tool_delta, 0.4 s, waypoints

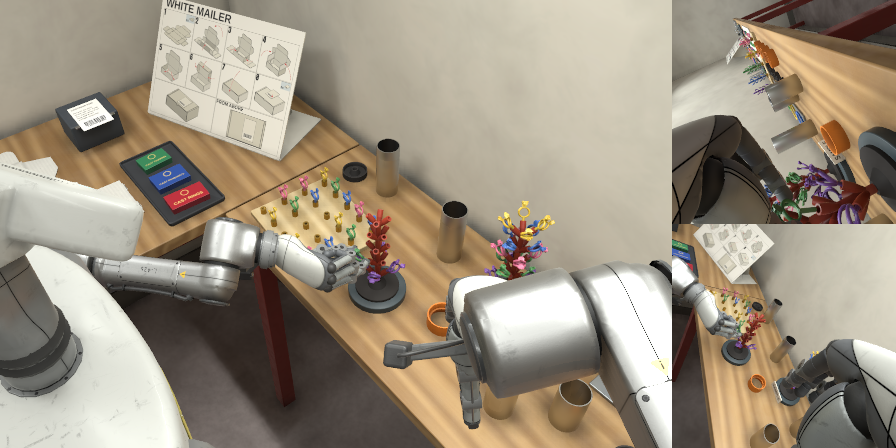R 113 572 363, 0 100 0, 10 0 99, 104, tips 9 -10 133, 25 112 135, 7 113 135, -11 113 131. L 10 837 748, 80 25 55, -56 -3 83, 8, tips 16 -33 134, 17 -67 135, 7 -48 70, -11 -45 62. Base. Camera 960, -2 71 71, 100 3 0

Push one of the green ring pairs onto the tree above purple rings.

R500500500t500500500i500500500r500500500 L504500505500500500492t500492499i501507498m500501500r500500501 B500500500
